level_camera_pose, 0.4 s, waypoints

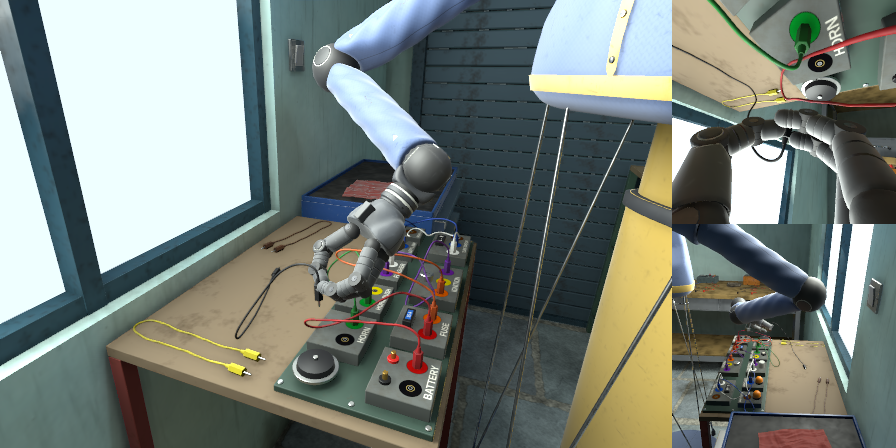R -22 330 567, -66 68 -31, 51 11 -85, 0, tips 0 -10 159, 15 -1 158, -15 17 162. Base. Camera 453, 0 36 93, 100 -1 0
R494583392434568469551511415000t500500500i500500500m500500500 B500500500

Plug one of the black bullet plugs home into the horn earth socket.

R503590389433569471551514415000t500519486i500490492m500475485
